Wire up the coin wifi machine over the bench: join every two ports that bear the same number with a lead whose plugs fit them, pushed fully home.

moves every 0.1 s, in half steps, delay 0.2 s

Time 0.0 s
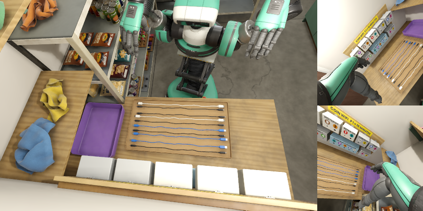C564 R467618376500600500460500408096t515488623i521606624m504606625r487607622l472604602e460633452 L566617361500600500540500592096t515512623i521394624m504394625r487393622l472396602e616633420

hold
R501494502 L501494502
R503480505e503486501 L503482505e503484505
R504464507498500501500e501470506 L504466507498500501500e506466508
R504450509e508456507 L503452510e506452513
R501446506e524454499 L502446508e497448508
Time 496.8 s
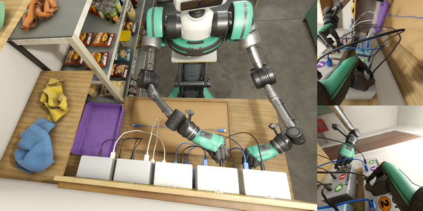C564 R535664271531564430588453496001t515535625i516557626m506544565r490542558l479541552e461677370 L571707269475575439597523489001t515465624i516442625m506455565r490458558l479459553e606694373

R499498498 L499498498
L498498496
R498498496
R500500496 L499500494t500493498
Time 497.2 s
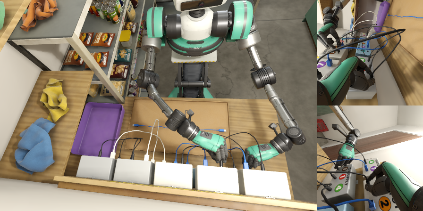C564 R535664271531564430588453496001t515535625i516557626m506544565r490542558l479541553e461677370 L571707269475575439597524489001t515465624i516442625m506455566r490458559l479460553e606694373

R499500494t499508498i501491497m500500501 Lt500492498i501507498
Rt500510497i502490496 Lt500490497i501508497m500500499r500499499l500499499
Rt499511497i502489496m500501499r500500499l500501499 Lt500489497i501510497m500500498r500499498
Rt500513496i502489496r500500498 Lt500489496i502511496l500499498
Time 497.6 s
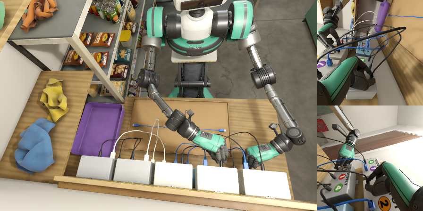C564 R535664270531564430588453496001t515534625i516557626m506544565r490542558l479541553e462677370 L571707268475575439597524489000t516464624i516442625m506455566r490458559l479460553e606693372

Rt500514496i502488496m500501498 Lt500487496i502512496m500500498
Rt500516495i502486495l500500499 L500502496r500500499
Rt500515495m500500499r500501499 Lt500488496
R499500498 L499500498
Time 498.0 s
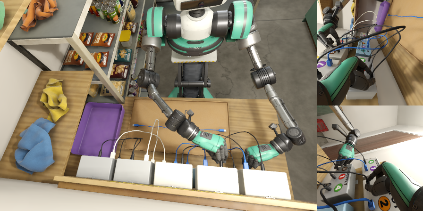C564 R535664270531564430588453496001t515535625i516557626m506545564r490542557l478542552e462677370 L571707268475575439597523489000t516464624i516442625m506455563r490457557l478458551e606693372

R500500500m500500499 L500498500
hold
L502500499
Rt499513495i502487495
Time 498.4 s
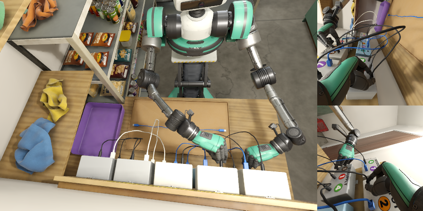C564 R535664270531564430588453496001t515535625i516557626m506545563r490543556l478541551e462677370 L571707268475575439597523489000t516464624i516442625m506455563r490457556l478458551e606693372

Rt499512496i502488496
Rt499508498i501492498 L500500500
Ri501493498m500499501r500499501l501500501
Rt500509497i502491497m500499502 Lt500490496i502511496
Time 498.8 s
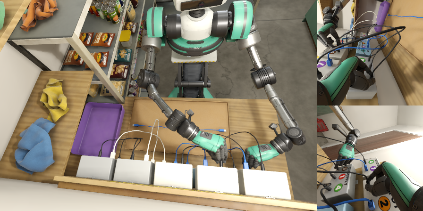C564 R535664270531564430588453496001t514535624i516557626m506545563r490543556l478541551e462677370 L571707269475575439597524489000t516463624i516442625m506455563r490457556l478458551e606693372

Rt500511496i502489496m500500501 Lt500495498i501506498
R498500501t500513496i502488496r500500499 L500498500m500500501r500500501l501500501
R499498503t500509498i501493498l500500499 L501498502m500500502
Rt500508498r499500500l500499500 Lr500501502l501501502
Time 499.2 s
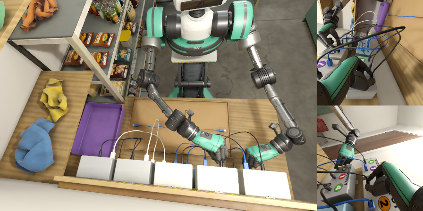C564 R535664270531564430588453496001t514535624i516556626m506545564r490542557l479541552e462677370 L571707269475575439597523489001t515464624i516442625m506455563r490457556l478458551e606694372

Rm500499501r500500501l500500501 L501500502
Rm500499502
Rr500500501
hold
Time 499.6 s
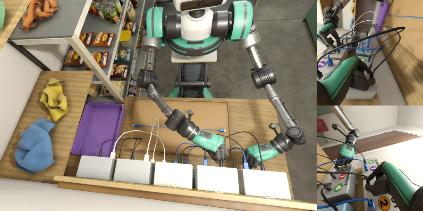C564 R535664271531564430588453496001t514535625i516557626m506544564r490542557l478541552e461677370 L571706269475575439597523489001t515465624i516442625m506455565r490458558l479459553e606694373

hold
R498500501
L498498501
hold
hold
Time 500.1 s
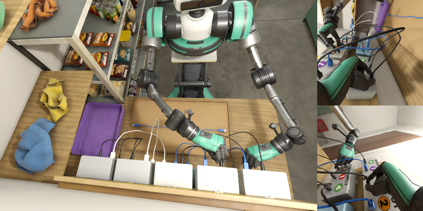C564 R535664271531564430588453496001t514535625i516557626m506544566r490542558l478541553e461677370 L571706269475575439597523489001t515465624i516442625m506455565r490458558l479459553e606694373

L499500498
R499498498
hold
hold
hold
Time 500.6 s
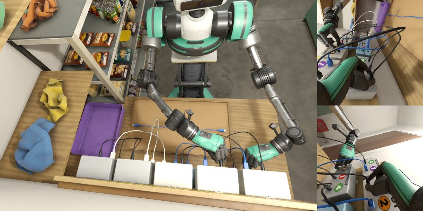C564 R535664271531564430588453496001t514535625i516557626m506544566r490542558l478541553e461677370 L571706269475575439597524489001t515465624i516442625m506455565r490458558l479459553e606694373

Rt502508498r500500501l501499501
R500500500
L500500500
R501500502 L499502503
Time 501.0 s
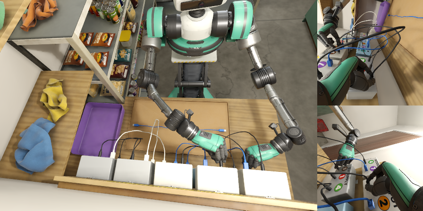C564 R535664271531564430588453496001t514535625i516557626m506544566r490542559l478541553e461677370 L571706269475575439597524489001t515465624i516442625m506455565r490458558l479459553e606694373

hold
L500502500
R500500500 L501502497
R499500498 L498502496
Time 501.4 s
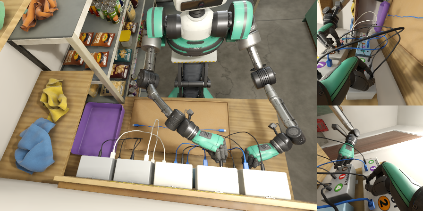C564 R535664271531564430588453496001t515535625i516557626m506544566r490542559l479540554e461677370 L571707269475575439597523489001t515465624i516442625m506455565r490458558l479459553e606694373

R498500496 L497500495
R499498494 L499500494
R499500494 L501500493m500500501
R499500494 L500500491t500492498i501507498
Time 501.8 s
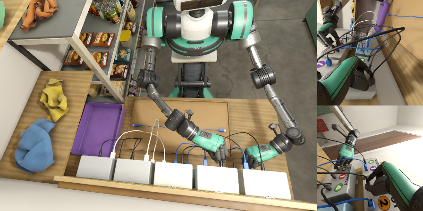C564 R535664271531564430588453496001t515535625i517557626m506544566r490542559l479540554e461677370 L571707268475575439597524489001t516464624i516442625m506455565r490458558l479459553e606694372

R499502494t500510497i501491497r500500499l500501499 Lt500491497i501508497m500500499r500499499l500499499
Rt500511496i501489496m500501499r500500498 Lt500490497i501510497r500499498
Rt500512496i501488496m500501498r500501498l500501498 Lt499489496i501511496m500500498
Rt501514495i502487495r500501498 Lt500488496i502512496l500500499
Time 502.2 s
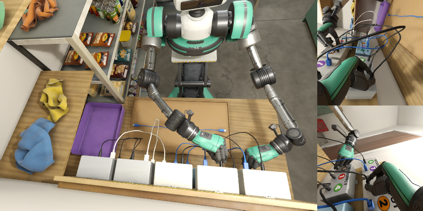C564 R535664270531564430588453496001t516535625i516557626m506544566r490542559l478541553e462676370 L571707268475575439597523489000t516464624i516442625m506455565r490458558l479459552e605693372

Rt501515495i503486495m500500498 L500500496m500500499
R498502496l500500499 L499500498r500499499
R497504499i502486495 L498500501t499488496
R496504502r500500499 L497500504
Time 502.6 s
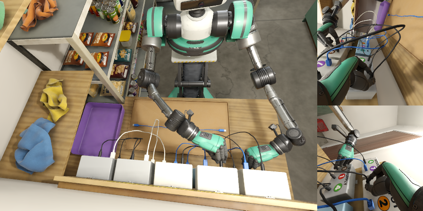C564 R535664270531564430588453496001t515535624i517557626m506545563r490543557l478541552e462676370 L571707268475575439597523489000t517464624i516442625m506455563r490457557l478459551e605693372

R496502502 L497500504
Rt501513496i501488495 L499500503t499490497i501511496
R502500499t501509498i500492497 L503500501t499494499i500507498
R504498500t502507498i500493498m500500501r500500501l501500501 L506500499t500495499i501506498m500500501r500501501
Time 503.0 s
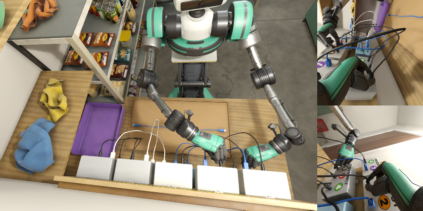C564 R534664270531564430588453496000t514535624i517557626m506545563r490543556l478541551e461677370 L570707269475575438597523489000t516464624i516442625m506455563r490456556l478459551e606694372

R506496499m500500502r500499502 L508500498l501500501
Rl501500502 L504500498m500500502r500501502
R499500498 L497500499i500505498l501500502
R493502499t500508498m500499501r500500501 L493500499
